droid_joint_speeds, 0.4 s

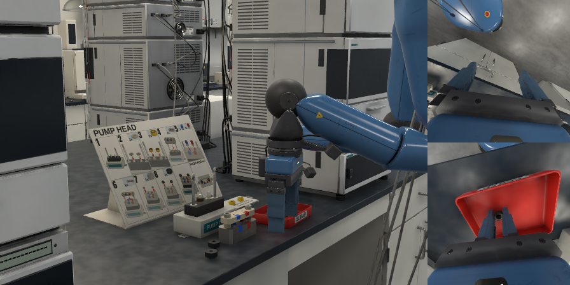R joints 10 -5 93 0 -88 7, 399 -273 18, 0 0 -100, 29 96 0, 19. L joints 21 -23 138 0 -115 -21, 264 287 182, 0 0 -100, 0 100 0, 94. Torso joints 791. Base. Camera 16 1274 506, 36 -92 -18, -93 -37 0

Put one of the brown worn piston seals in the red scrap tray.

[0.00, 0.00, -0.01, 0.00, 0.01, 0.00, 0.69, 0.00, 0.00, 0.00, 0.00, 0.00, 0.00, 0.00, 0.000, 0.000, 0.000, 0.000]
